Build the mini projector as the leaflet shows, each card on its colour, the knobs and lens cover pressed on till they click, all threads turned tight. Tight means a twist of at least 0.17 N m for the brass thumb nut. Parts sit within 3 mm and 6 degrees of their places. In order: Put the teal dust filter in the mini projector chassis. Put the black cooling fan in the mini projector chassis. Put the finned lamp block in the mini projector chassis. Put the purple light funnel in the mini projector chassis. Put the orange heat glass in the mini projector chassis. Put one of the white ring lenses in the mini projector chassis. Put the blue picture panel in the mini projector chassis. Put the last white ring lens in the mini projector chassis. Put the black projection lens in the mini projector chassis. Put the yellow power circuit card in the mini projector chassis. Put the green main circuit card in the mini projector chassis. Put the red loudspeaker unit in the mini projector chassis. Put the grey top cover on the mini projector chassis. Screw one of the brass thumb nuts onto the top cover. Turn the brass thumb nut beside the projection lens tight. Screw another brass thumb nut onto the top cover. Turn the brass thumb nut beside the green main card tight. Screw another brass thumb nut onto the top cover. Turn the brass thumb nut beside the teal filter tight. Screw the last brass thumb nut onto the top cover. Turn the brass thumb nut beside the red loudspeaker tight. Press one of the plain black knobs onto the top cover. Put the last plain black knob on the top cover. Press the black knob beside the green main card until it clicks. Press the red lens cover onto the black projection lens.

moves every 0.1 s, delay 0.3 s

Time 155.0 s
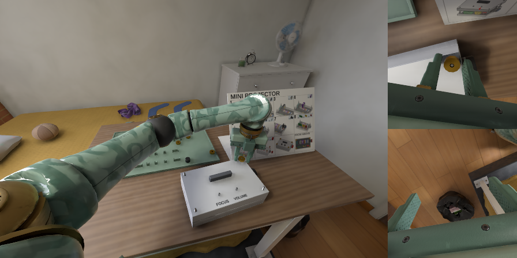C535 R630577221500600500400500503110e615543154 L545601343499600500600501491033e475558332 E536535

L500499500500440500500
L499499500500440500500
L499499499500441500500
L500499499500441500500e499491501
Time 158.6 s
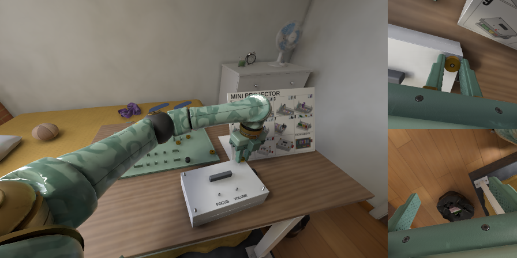C535 R630577221500600500400500503110e615543154 L545601343500600500598500521023e474555333 E536535

L500499499500561500500
L500500499500561500500
L500500499500558500500
L500500499500537500500
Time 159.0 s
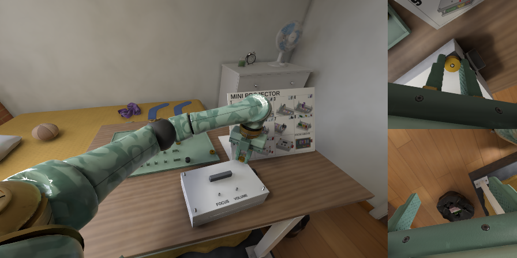C535 R630577221500600500400500503110e615543154 L545601343500600500577500437023e475561331 E536535

hold
L500499499500502500500
hold
L500499499500496500510
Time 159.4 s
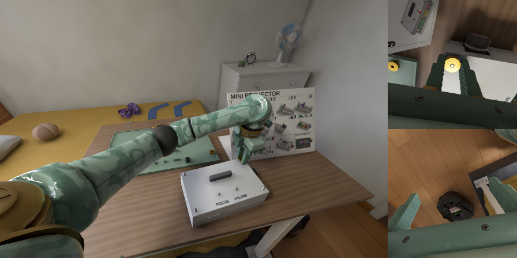C535 R630577221500600500400500503110e615543154 L545601343500600500523500403023e476565329 E536535

L500499499500475500500e499498501
L500499499500452500500
L499500500500441500500
L499500501500439500500
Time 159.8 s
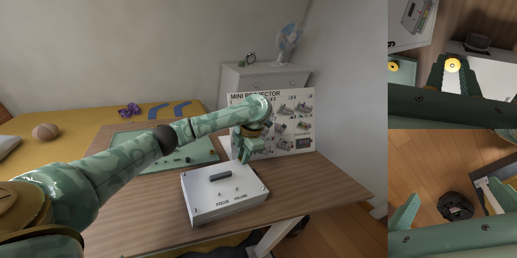C535 R630577221500600500400500503110e615543154 L545601342500600500527500404033e476565329 E536535

L499499500500439500500
L499499500500437500500
L500499500500438500500
L500499500500439500500
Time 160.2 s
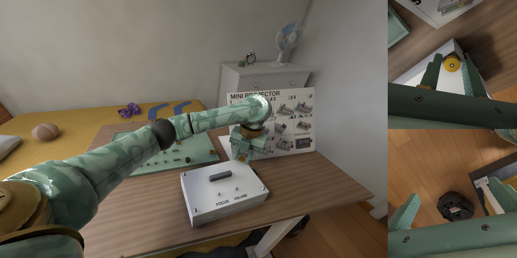C535 R630577221500600500400500503110e615543154 L545602342500600500590500456033e475560331 E536535

L499499500500439500500e498490502
L499499499500439500500
L500499499500438500500
L500500500500438500500
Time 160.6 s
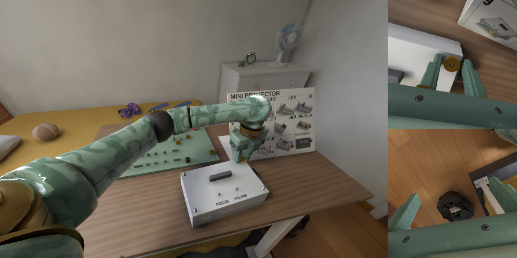C535 R630577221500600500400500503110e615543154 L545601343500600500590500543033e474554333 E536535

L500499500500438500500
L499499500500438500500
L499499499500438500500
L500499499500438500500
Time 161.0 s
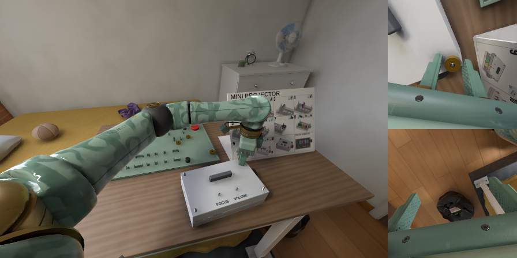C535 R630577221500600500400500503110e615543154 L545602343500600500523500597033e473550334 E536535

L500499500500439499500
L500499500500439499500
L499500500500438500500
L499499500500439500500
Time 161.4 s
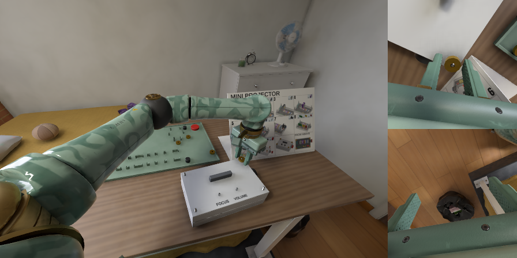C535 R630577221500600500400500503110e615543154 L545602343500600500438499579033e473544334 E536535

L500499499500439500500
L500499499500442500493
L500499500500463500500
L499499500500486499493
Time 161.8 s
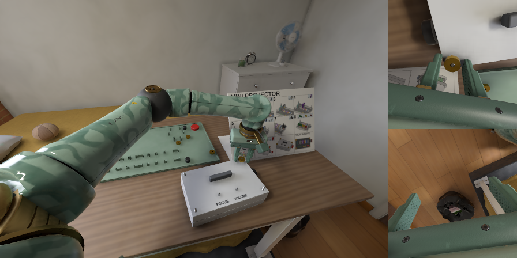C535 R630577221500600500400500503110e615543154 L545602343500600500400500502033e473538334 E536535

hold
L499500500500504500500
L499500500500525500500
L499500500500548500493
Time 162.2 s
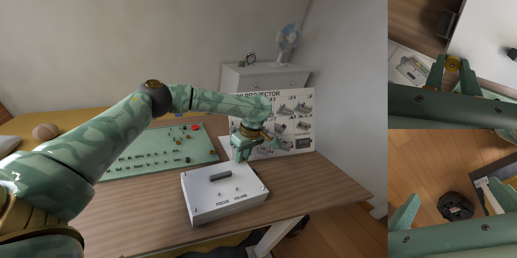C535 R630577221500600500400500503110e615543154 L545602343500600500409500458024e474535334 E536535

L499500500500560500504
L499500499500562500500
L499500499500561500500
L499500499500562500500
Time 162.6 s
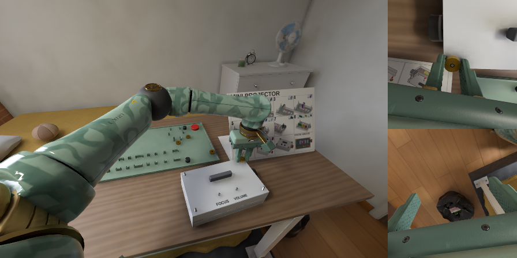C535 R630577221500600500400500503110e615543154 L545602343500600500400500503024e474537334 E536535

L499500499500562500500
L499500499500562500500
L499500499500562500500
L499500499500562500500
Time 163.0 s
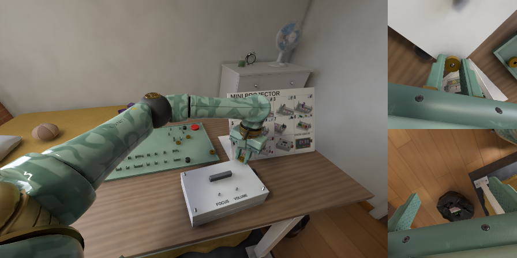C535 R630577221500600500400500503110e615543154 L545602343500600500439500579024e473543334 E536535

L499500499500562500500
L500500499500562500500
L500500499500562500500
L500500499500562500500
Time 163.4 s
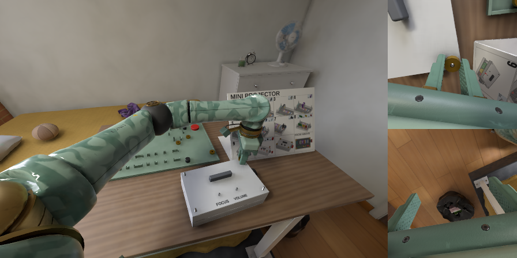C535 R630577221500600500400500503110e615543154 L545602343500600500524500597024e473549334 E536535

L499500499500562500500
L499500499500562500500
L499500499500561500500
L500500499500562500500
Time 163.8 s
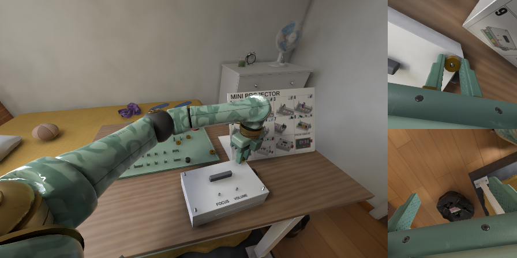C535 R630577221500600500400500503110e615543154 L545602343500600500591500542024e474554333 E536535

L500500499500562500500
L500500499500562500500
L500500499500562500500
L500500499500562500500e504516494
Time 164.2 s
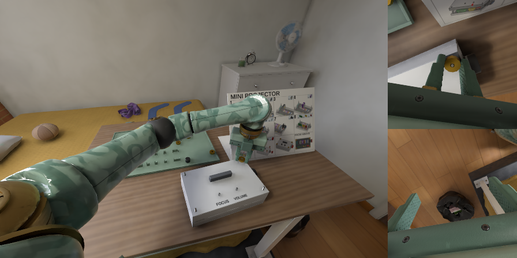C535 R630577221500600500400500503110e615543154 L545602343500600500589500455024e475559331 E536535

L500500499499562499504
L500500499499559500500
L500500499500538500504
L500500499500515500500
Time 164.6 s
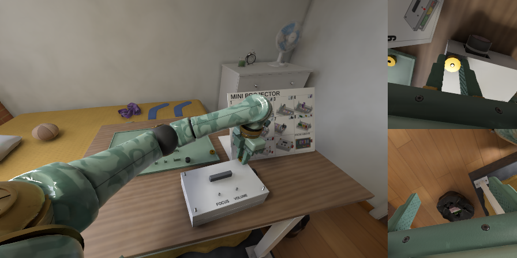C535 R630577221500600500400500503110e615543154 L545601343500600501522501402024e476564329 E536535

hold
L499500499500500500504
hold
hold
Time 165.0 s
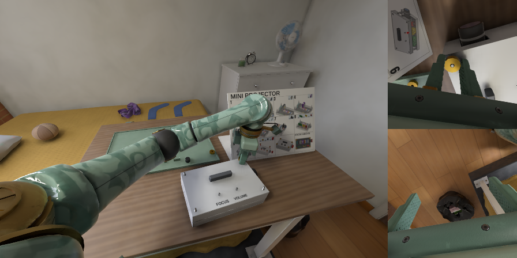C535 R630576221500600500400500503110e615543154 L545602343500600500477500403023e478568328 E536535

hold
hold
hold
L499500499500515500500
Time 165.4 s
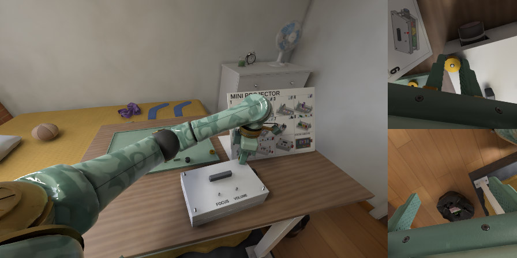C535 R630577221500600500400500503110e615543154 L545601343500600500477500403023e477568328 E536535

L499500499500527500500
L500499499500522500500
hold
hold
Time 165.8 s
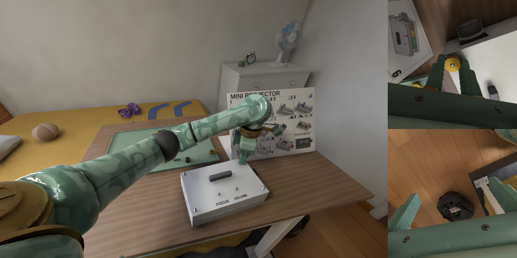C535 R630577221500600500400500503110e615543154 L545602343500600501464501407023e478568327 E536535

L500499499499501500504
hold
hold
hold
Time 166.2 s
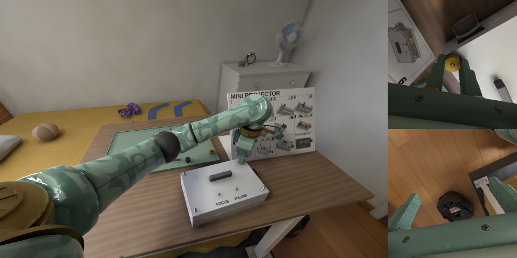C535 R630576221500600500400500503110e615543154 L545602343500600501453500412023e478569327 E536535

hold
hold
hold
hold
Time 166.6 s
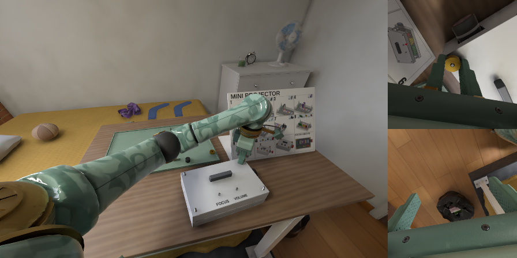C535 R630576221500600500400500503110e615543154 L545602343500600500453500412022e478569327 E536535

hold
hold
hold
hold
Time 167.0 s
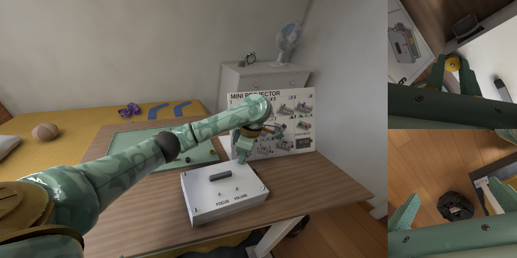C535 R630576221500600500400500503110e615543154 L545602343500600500453500412022e478569327 E536535

hold
hold
hold
hold
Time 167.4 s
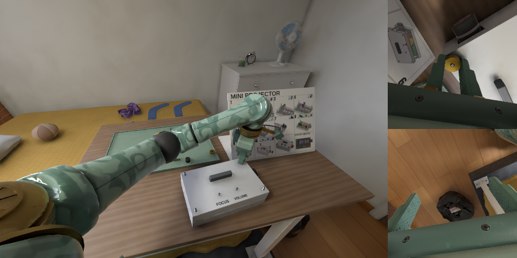C535 R630576221500600500400500503110e615543154 L545602343500600500453500412022e478569327 E536535

hold
hold
hold
hold
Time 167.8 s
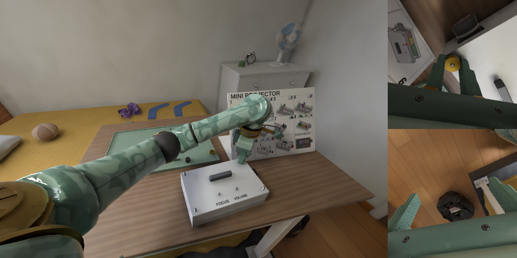C535 R630576221500600500400500503110e615543154 L545602343500600500453500412022e478569327 E536535

hold
hold
hold
hold
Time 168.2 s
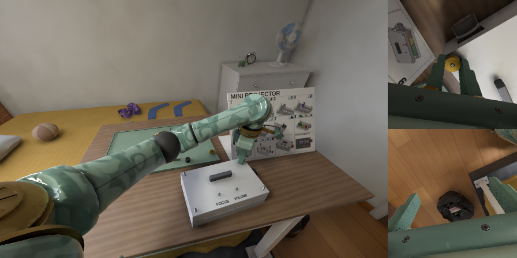C535 R630576221500600500400500503110e615543154 L545602343500600500453500412022e478569327 E536535

hold
L500499499500501500511
hold
hold
hold
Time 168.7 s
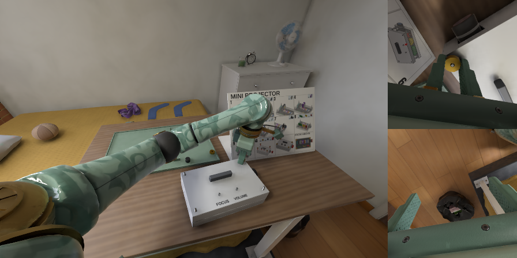C535 R630576221500600500400500503110e615543154 L545602343500600500453500412022e478569327 E536535

L499498500
L499489500
L495478500500497500500
L480474502500485500500
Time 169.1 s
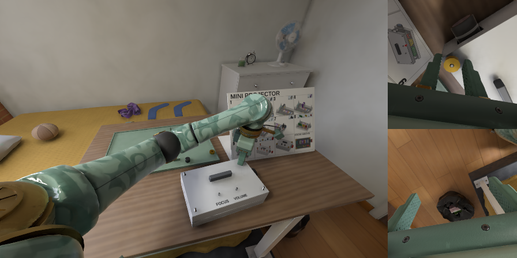C535 R630577221500600500400500503110e615543154 L545601342500600500452500412033e478569327 E536535

L463478505500471500500
L449487509500462500500
L442495514500457500504
L443499523499455500500
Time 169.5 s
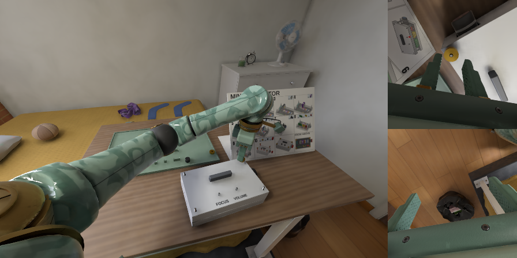C535 R630577221500600500400500503110e615543154 L542594343500600500459500409033e474563331 E536535

L446500531499455500500
L449500536499455500500
L451500539500455501500
L453499542500456501500
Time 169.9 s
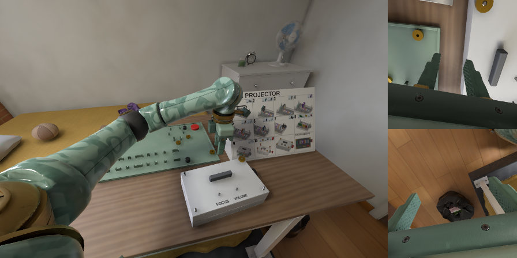C535 R630576221500600500400500503110e615543154 L520591349500600501517501402037e451556337 E536535

L454500543500456500500
L456502542500457500500
L459506539500459500500
L467516531501463501500
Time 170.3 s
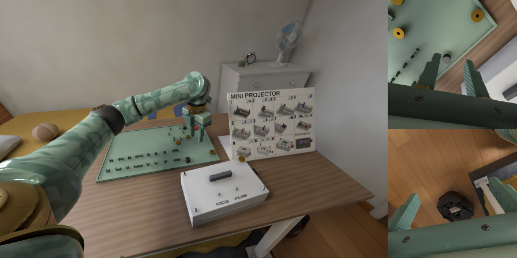C535 R630576221500600500400500503110e615543154 L499591365500600500574500433037e435552337 E536535

L477526522501468501500
L488528512501475501500
L495523505500482500500
L499513500500490500500
